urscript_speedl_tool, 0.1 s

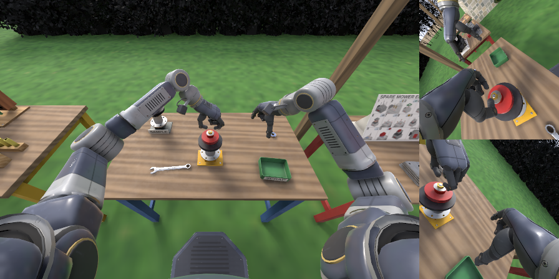R 209 407 414, 0 100 0, -34 0 94, 70, tips 15 -11 123, 16 104 124, 6 43 74, -10 40 66, -22 39 60. L 4 441 426, 0 100 0, -100 0 6, 13, tips 17 -27 106, 18 -67 108, 6 -43 75, -10 -40 66, -21 -39 60. Base. Head 0 50. Camera 1474, 0 77 64, 100 0 0

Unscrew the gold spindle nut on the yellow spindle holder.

speedl(in_tool([0.000, 0.000, 0.000, 0.00, 0.00, 0.00]), a=5) # right
rq_move(69) # right
set_thumb([0.000, 0.000, 0.000]) # right
set_index([0.000, 0.000, 0.000]) # right
set_middle([0.000, 0.000, 0.000]) # right
set_ring([0.000, 0.000, 0.000]) # right
set_little([0.000, 0.000, 0.000]) # right
speedl(in_tool([-0.001, 0.000, 0.026, -0.01, 0.01, -0.52]), a=5) # left
rq_move(219) # left
set_thumb([0.000, 0.000, 0.000]) # left
set_index([0.000, 0.000, 0.000]) # left
set_middle([0.000, 0.000, 0.000]) # left
set_ring([0.000, 0.000, 0.000]) # left
set_little([0.000, 0.000, 0.000]) # left
set_base([0.000, 0.000, 0.00])
set_head([0.00, 0.00])
